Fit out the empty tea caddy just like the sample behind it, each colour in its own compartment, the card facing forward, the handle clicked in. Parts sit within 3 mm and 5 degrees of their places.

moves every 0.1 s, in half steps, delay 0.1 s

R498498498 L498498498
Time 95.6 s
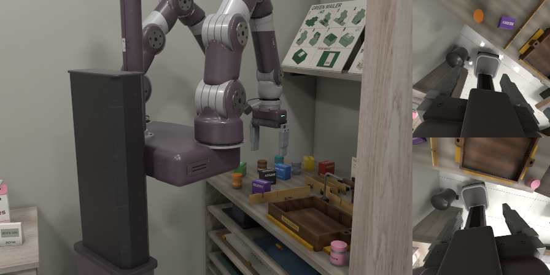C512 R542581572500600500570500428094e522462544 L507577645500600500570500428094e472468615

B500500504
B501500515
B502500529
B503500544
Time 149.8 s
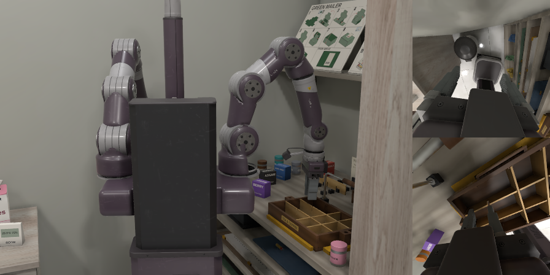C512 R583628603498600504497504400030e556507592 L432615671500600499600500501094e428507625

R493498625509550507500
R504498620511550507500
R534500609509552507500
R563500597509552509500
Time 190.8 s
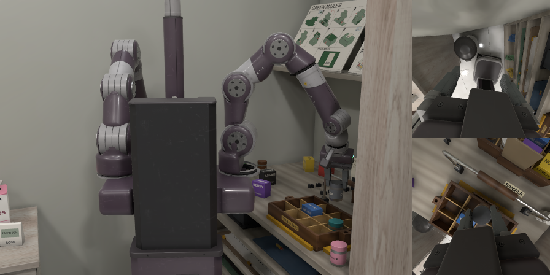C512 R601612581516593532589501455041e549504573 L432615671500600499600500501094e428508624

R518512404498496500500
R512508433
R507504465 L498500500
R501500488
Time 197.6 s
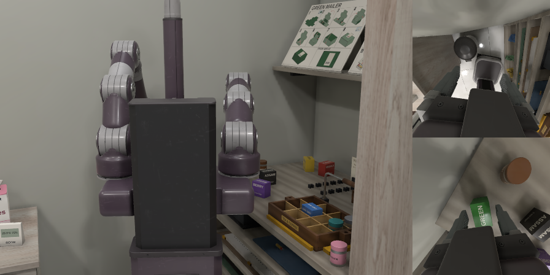C512 R533634719507599516591500460064e525538652 L431616671500600499600500501094e428508623

hold
R500498498500500500473
hold
hold
hold
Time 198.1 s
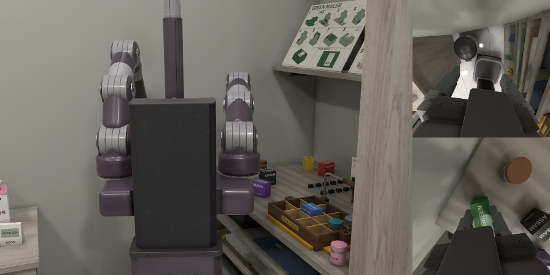C512 R533634719507599516591500460039e525538652 L431616671500600499600500501094e428508623

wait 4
R502498496
hold
hold
hold
R500480498
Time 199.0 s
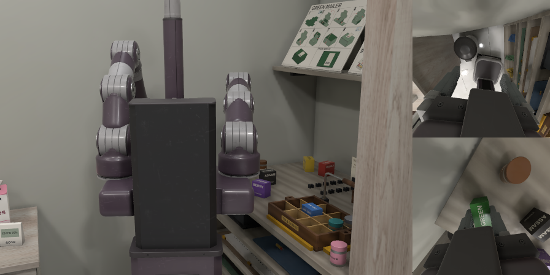C512 R533634718507599516591500460039e525538652 L431616671500600499600500501094e428508623

R500460496
R501434490500504502500
R504422474500514502500
R513430441498532504500
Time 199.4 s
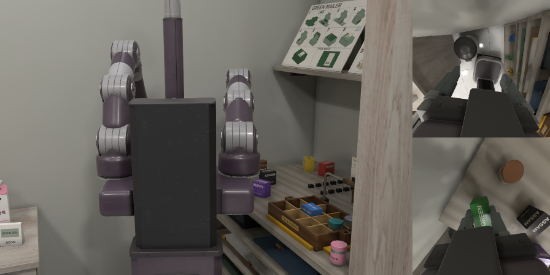C512 R533627718506599516591501459039e525533650 L431616671500600499600500501094e428508623

R520448408497548506500
R526462385495560508500
R527468377495568506500
R529472373493570507500
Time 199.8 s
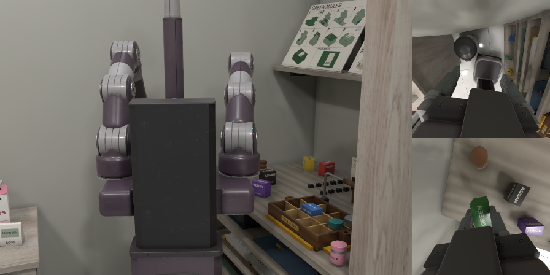C512 R537615702507599513574504433039e527518638 L431616671500600499600500501094e428508623

R529472371493570507500
R529472371492572505500
R527472371492572503500
R527478371492572501500
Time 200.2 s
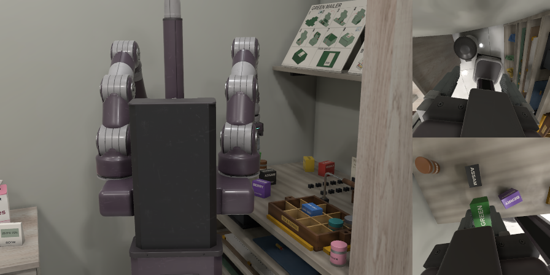C512 R543610676506600506533504406039e529505622 L431616671500600499600500501094e428508623

R527486369492570501500
R529500369494570499500
R529510371494572499500
R527516371492572497500
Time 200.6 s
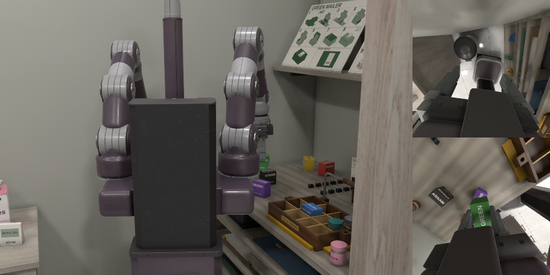C512 R549607650506600499483500401039e529498606 L431616671500600499600500501094e428508623

R527516371492572495500
R527518369492572495500
R527516371493572493500
R527516373493570491500e496504454 Le500498500
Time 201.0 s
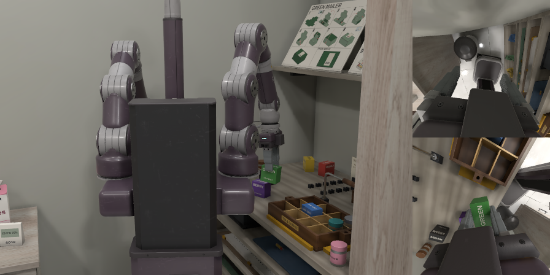C512 R555611624506599492437497422039e530496596 L431616671500600499600500501094e428509624

R526516379493566491500e497506460
R518512404493552493500e498508472 Le500498498
R512508433494536495500
R507504465495518494500
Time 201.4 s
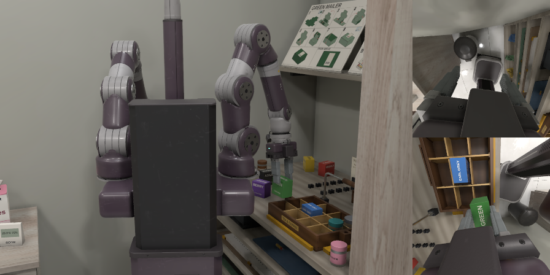C512 R560615600505599486409499458039e530497588 L431615671500600499600500501094e428508623

R503500486
hold
hold
R498510500
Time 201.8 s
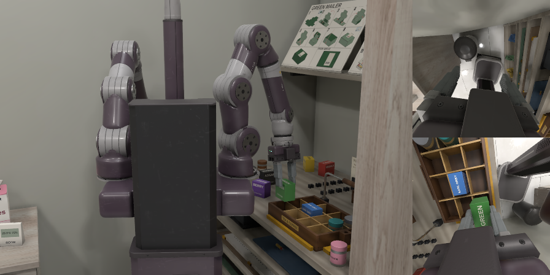C512 R561615596506598484406500465039e530497587 L431616671500600499600500501094e428508624

R498524500500502500500
R496546500
R496560500
R496560500
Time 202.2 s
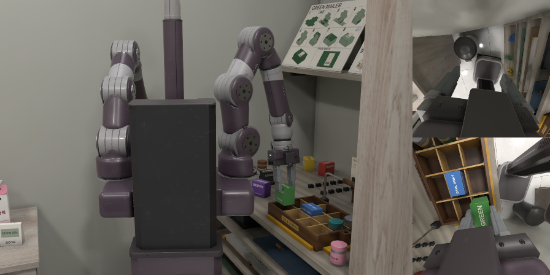C512 R561620596506598483406500466039e535500590 L431615671500600499600500501094e428508624

R498550500
R498532498
R498516498500500500507
hold
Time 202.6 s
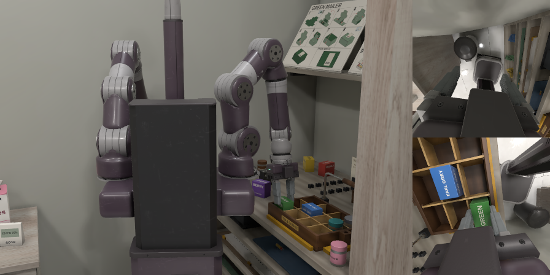C512 R560631596506598483406500466039e541508595 L432616671500600499600500501094e428508624

hold
hold
R500482498
R500464502502498500500
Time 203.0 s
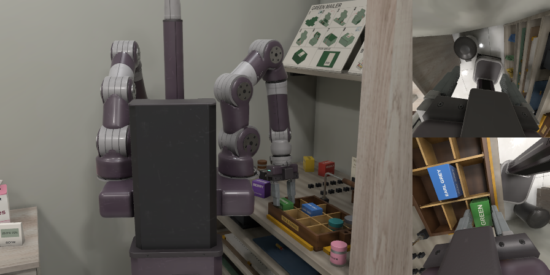C512 R560632596506598483406500466046e541508595 L432616671500600499600500501094e428508624

R500450520502490502500
R500448542502476504500
R501466578506458505500
R501490608509442507521
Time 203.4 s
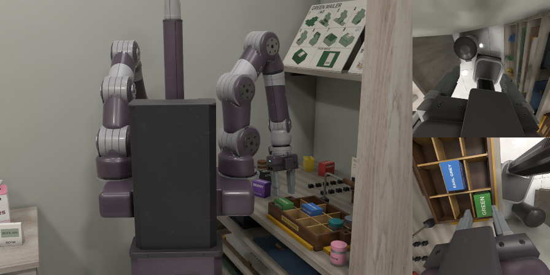C512 R560623601506599485409500459046e537501594 L431615671500600499600500501094e428508624

R501502624509432507500
R499504629510430505500
R499504631510430503500
R499504631512428501500
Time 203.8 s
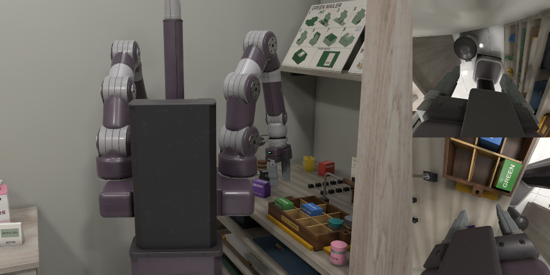C512 R561622625507599493436500423067e538502604 L432616671500600499600500501094e428508624

R499504631512428501500
R499504631510430499500
R499504631510430497500
R499504631512428495500
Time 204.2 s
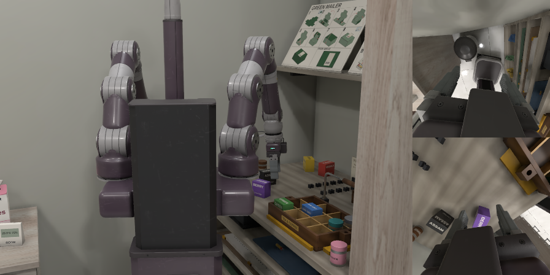C512 R561623652508600503481505402067e539507617 L431616671500600499600500501094e428508623

R499504629511428493500
R499502631509430489500
R499502631509430487500
R499502631509430487500
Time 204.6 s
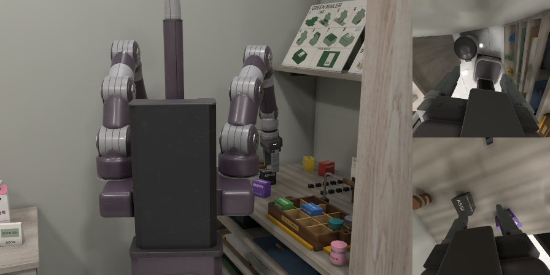C512 R561624679509599513531510405067e539514629 L432616671500600499600500501094e428508623

R499502631511430485500
R499504631511432483500
R499502629509432483500
R499502623508436481500
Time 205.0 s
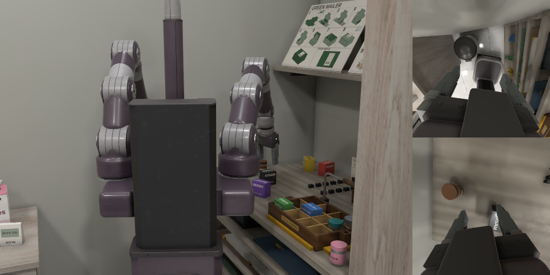C512 R561625706511597523573508432067e539526641 L432616671500600499600500501094e428508623

R500500596509450483500
R500500564507466487500
R499498532503482494500
R497498510502492498500
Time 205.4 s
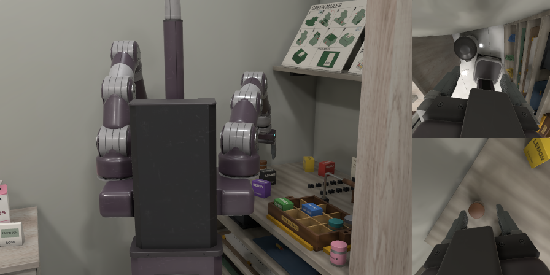C512 R562626726511595530593501462067e539538649 L432616671500600499600500501094e428508623

hold
hold
R496506498
R490514499502500500500
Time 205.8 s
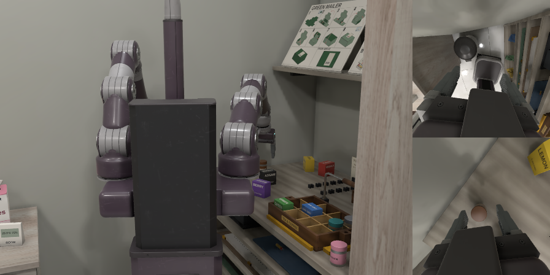C512 R561626728511594531594500466067e539539650 L431615671500600499600500501094e428508623

R486526499502500498500
R488532499502500498500
R492526497
R496516498
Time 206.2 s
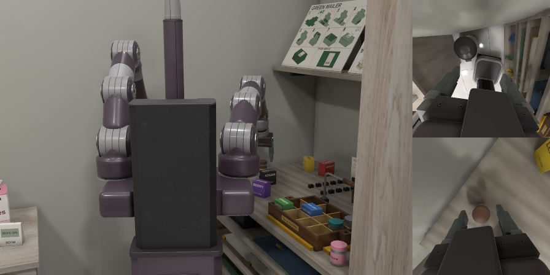C512 R559631728512594532594500465067e538541651 L431616671500600499600500501094e428508623

hold
hold
hold
R500498496500500500472
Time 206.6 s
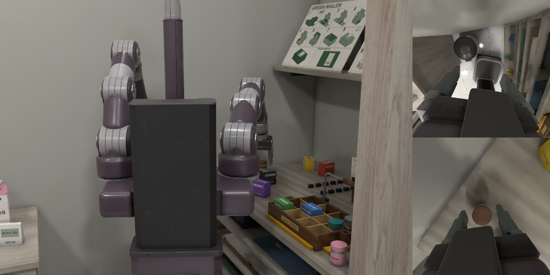C512 R559633728512594532594500465067e538543652 L432616671500600499600500501094e428508623

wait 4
R498498498500500500496
hold
hold
hold
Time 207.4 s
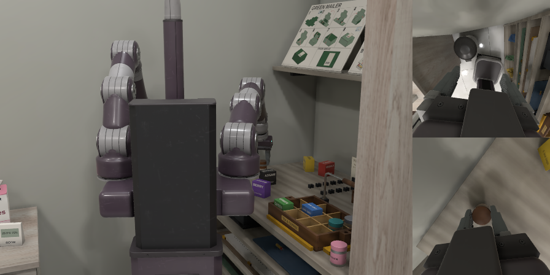C512 R559633728512594532594500465041e538543652 L432616671500600499600500501094e428508623

R500480498
R500458496
R501432488
R502422474500498500500
R503432440500492500500
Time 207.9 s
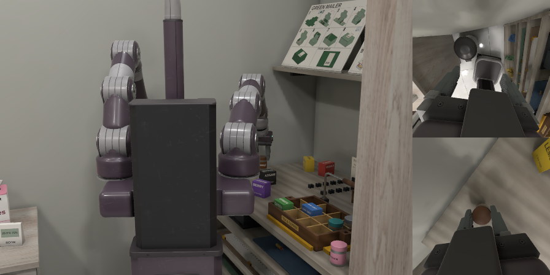C512 R559626727512594533594500465041e537537649 L432616671500600499600500501094e428508623

R506452407498488500500
R508468383498486500500
R509474373496486500500
R511478369496484500500
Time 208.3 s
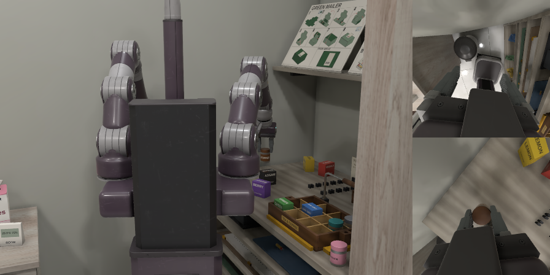C512 R560615711510594534596500473041e538521637 L431616671500600499600500501094e428508623

R511480369496484502500
R509480369496484502500
R509478371496486500500
R509478369498486500500
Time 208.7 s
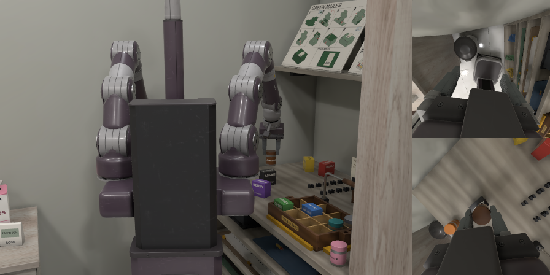C512 R563611681505594534599500485041e538506615 L432616671500600499600500501094e428508624

R509480369498484500500
R509482369496484500500
R509484371496484500500
R509492371498484500500e484480433
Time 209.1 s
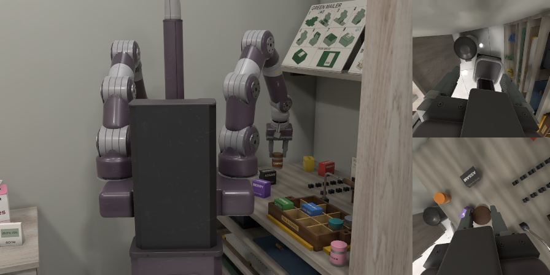C512 R565607658502594534600500495041e536501601 L432615671500600499600500501094e428508624

R509500369498484500500e489482447
R509508369498486500500e494486456 Le500502498
R509514371498486500500e499494460
R509516371498484500500e501502466
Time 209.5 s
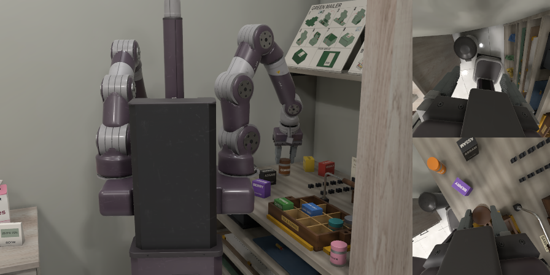C512 R567606632498594534600500506041e533497588 L431616671500600499600500501094e428508624

R509516371498484500500e511502469
R509516371498484500500e524500472
R509514371498484500500e531504467
R509514373498484500500e537508461
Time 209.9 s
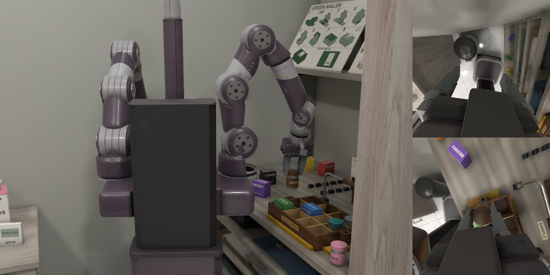C512 R569609605495594534599499517041e534497581 L431615671500600499600500501094e428508623

R509516373498484500500e538512455
R511514373498484500500e542516448
R509514377498486500500e537518445
R507510401498488500500e530516453
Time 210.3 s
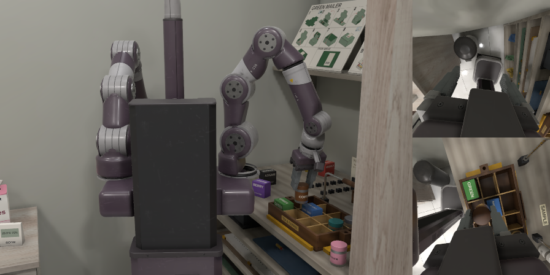C512 R571612579491594534596499528041e542500572 L432616671500600499600500501094e428509624

R504508433498492502500e519512468
R501504466e511506485
R499502488498498500500e504502496
Re500498500
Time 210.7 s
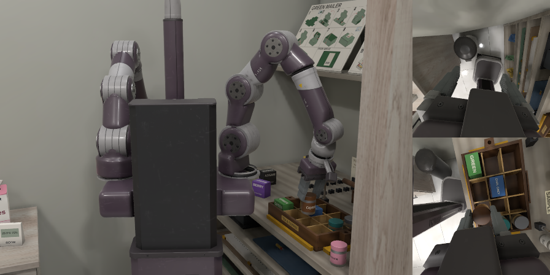C512 R572614564488594533594500533041e547502564 L432615671500600499600500501094e428509623

hold
hold
hold
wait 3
R498512500
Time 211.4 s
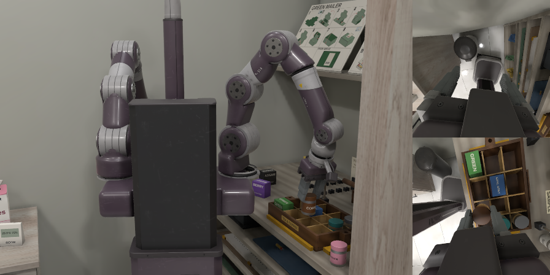C512 R572614564488594533594500534041e547502564 L432615671500600499600500501094e428509623

R498526500498500498500
R498546498
R498560498
R498562498500500498500
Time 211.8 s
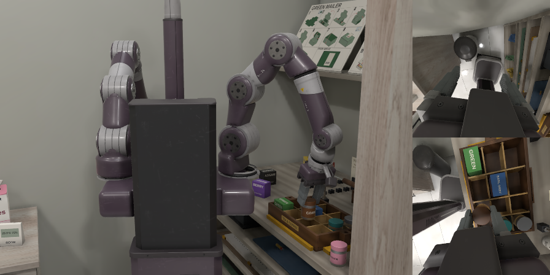C512 R572620564489594532594500534041e550505562 L431615671500600499600500501094e428508623

R500552498
R498532500
R498514500498500498510
R498504500500500500507
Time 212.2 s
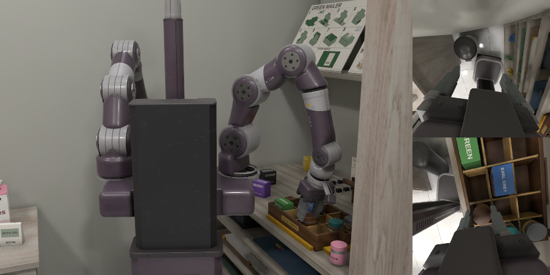C512 R572631564489594532594499534041e557512558 L432615671500600499600500501094e428509623

R500500500500500500500
hold
hold
hold
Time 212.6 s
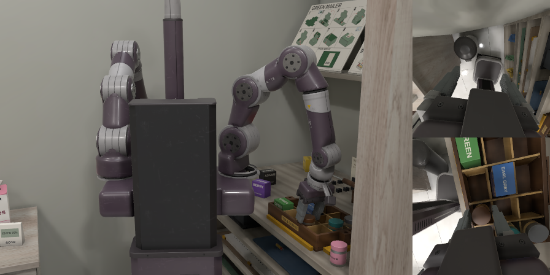C512 R572632564489594531594499534048e558512558 L432615671500600499600500501094e428509623

R498480500
R498462498500502500500
R501448494496514504500
R507444489491532511500
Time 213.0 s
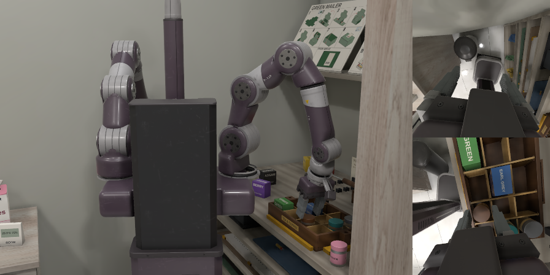C512 R572627564490594531595500533048e555510559 L432615671500600499600500501094e428508623

R518454480483556518500
R526470472478578522518
R529482467474590524500
R531486465472594523500
